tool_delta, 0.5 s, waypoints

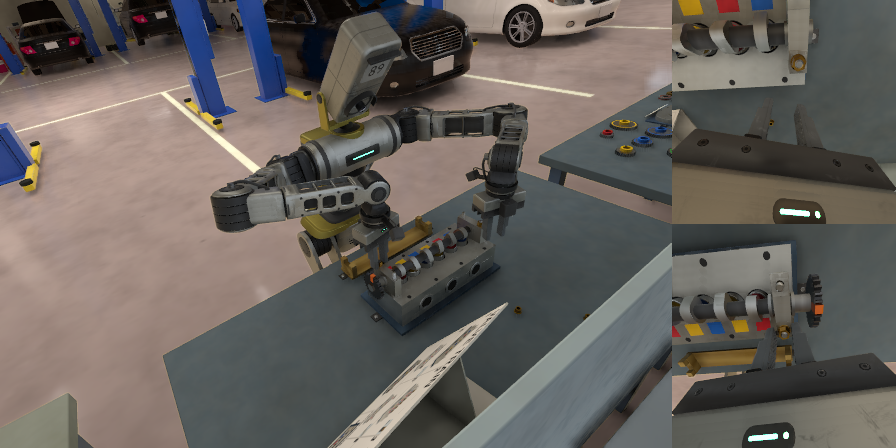R 25 604 682, 0 100 0, -75 0 -66, 22. L 323 604 742, 0 100 0, 96 0 29, 31. Base. Camera 758, -8 57 82, 99 14 0

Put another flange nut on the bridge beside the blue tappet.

R500500501500500384500 L401495577500500486500
